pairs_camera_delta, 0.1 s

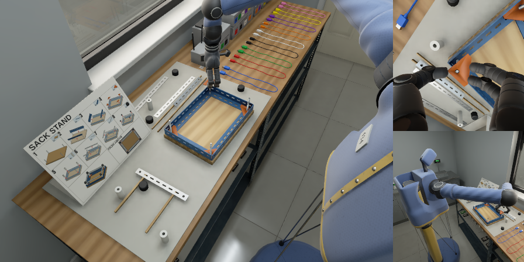R 68 -240 1330, 2 64 77, 17 76 -63, 41, tips 0 -32 159, 15 31 160, -15 31 160. Base. Camera 987, -2 -64 -77

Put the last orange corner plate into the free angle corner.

position x=+0 y=+3 z=+4 grip=-15 thumb thumb_x=+0 thumb_y=+5 thumb_z=-2 index index_x=+0 index_y=-4 index_z=-1 middle middle_x=+0 middle_y=-4 middle_z=-1 | base forward=+0 left=+0 turn_left=+0.0
